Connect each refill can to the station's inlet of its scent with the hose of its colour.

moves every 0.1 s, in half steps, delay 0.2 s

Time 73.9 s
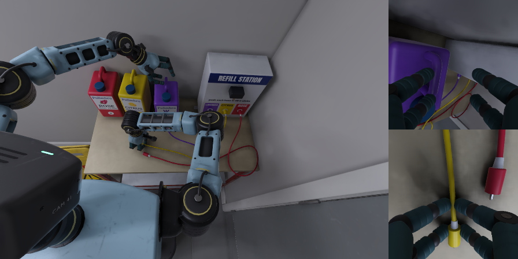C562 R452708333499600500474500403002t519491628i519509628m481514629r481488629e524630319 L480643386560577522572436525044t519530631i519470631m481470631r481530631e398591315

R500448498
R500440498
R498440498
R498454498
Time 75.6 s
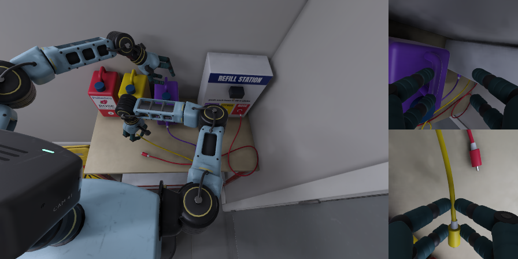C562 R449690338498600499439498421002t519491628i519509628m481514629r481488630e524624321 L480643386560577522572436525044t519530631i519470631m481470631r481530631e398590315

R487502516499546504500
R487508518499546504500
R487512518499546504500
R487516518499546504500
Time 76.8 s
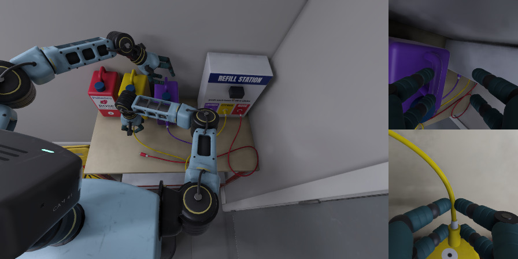C562 R443697348492600503401492493002t519491628i519509628m481514629r481488630e518630320 L480643386560577522572436525044t519530631i519470631m481470631r481530631e398590315

hold
hold
R500498498
hold
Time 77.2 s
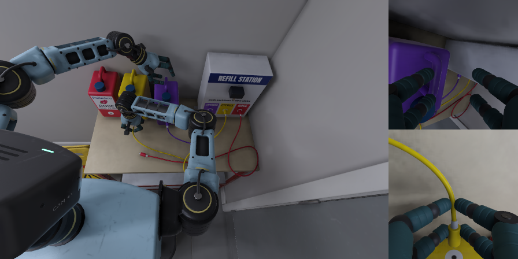C562 R442699350491600504400491501002t519491628i519509628m481514629r481488630e517631320 L480643386560577522572436525044t519530631i519470631m481470631r481530631e398590315

R500498500
R501498506498502500500
R500498512
R499498516496500499500
R499498516
R499498518
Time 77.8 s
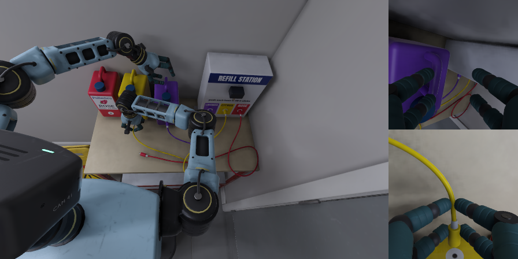C562 R442699352491600503400491502002t519491628i519509628m481514629r481488630e516631320 L480643386560577522572436525044t519530631i519470631m481470631r481530631e398590315

R501498518
R501498518
R501498518
R499498520
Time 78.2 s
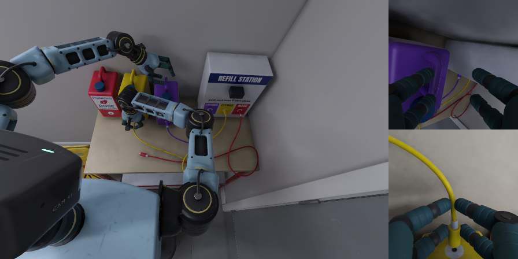C562 R442699355492600502400492501002t519491628i519509628m481514629r481488630e514631320 L480643386560577522572436525044t519530631i519470631m481470631r481530631e398590315

R500498524
R502498529m500455462
R503498531
R503500531
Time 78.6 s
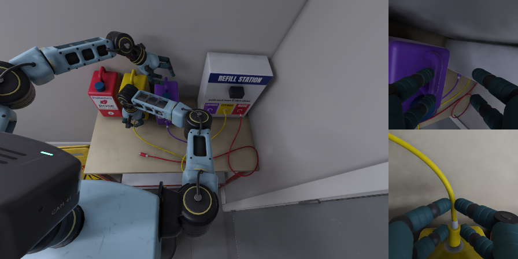C562 R442699357492600501400492501002t519491628i519509628m481514630r481488630e512631320 L480642385560577522572436525044t519530631i519470631m481470631r481530631e398591315

hold
R502498514
hold
hold
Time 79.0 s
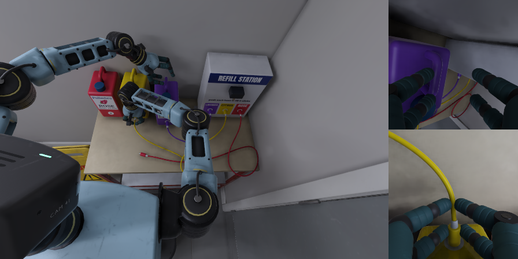C562 R442699360492600501400492501002t519491628i519509628m481514629r481488630e511631321 L480643386560577521572436525044t519530631i519470631m481470631r481530631e398591315

R501496504
R502496498
R501496496
R501496494
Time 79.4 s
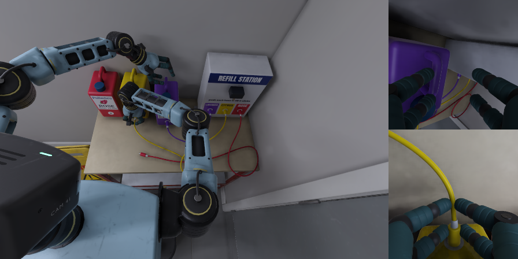C562 R442699360492600501400491501002t519491628i519509628m481514630r481488630e511631321 L480643386560577522572436525044t519530631i519470631m481470631r481530631e398591315

hold
hold
hold
Rt500526483i500463470m500458467r500541467
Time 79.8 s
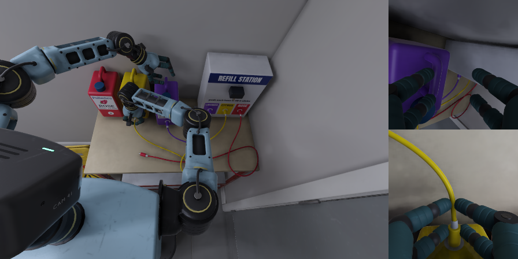C562 R442699360492600502400491501002t519491628i519509628m481514630r481488630e512631321 L480643386560577521572436525044t519530631i519470631m481470631r481530631e398590315

Rt500513493i500479487m500473485r500525485
Rt500495501i500502500m500497499r500501499
Rt500489503i500511503m500506502r500491502
Rt500488503i500513503m500507501r500490501
Rt499489502m500507501r500491501
R500500498t500497501i500505501m500504501r500496501
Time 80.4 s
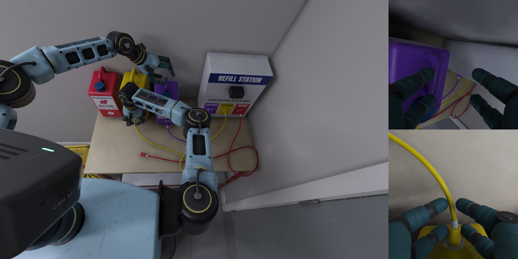C562 R442699359491600502400491501018t519482631i519516630m481518631r481482631e512630321 L480643386560577522572436525044t519530631i519470631m481470631r481530631e397590315

Rm500501500
R501486492t500501500i500501500 L487496494
R505462483500496500500e513480506 L464490486
R511444469500488500500e529470507 L432484479
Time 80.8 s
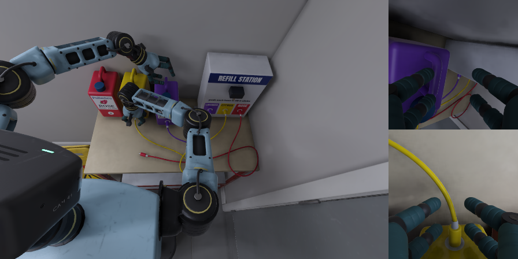C562 R442699359491600502400491501026t519478632i519521631m481522631r481478632e513630321 L480643386560577521572436525044t519530631i519470631m481470631r481530631e397590315

R517440456500474498500 L405478473
R525448447499462496500m500501500 L388478466
R529460446499456496500 L381480459
R529470446499454496500 L380484455e393472459
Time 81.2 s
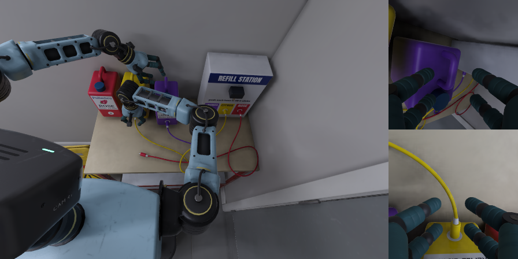C562 R445689353492600501401492488027t519478631i519522631m481522631r481478632e519625321 L465640382561576522572436525044t519530631i519470631m481470631r481530631e382584313

R531476446499454496500 L380486453
R531482446499454496500 L382490453
R531490446499454496500 L382494455
R531494446501454496500 L379496457
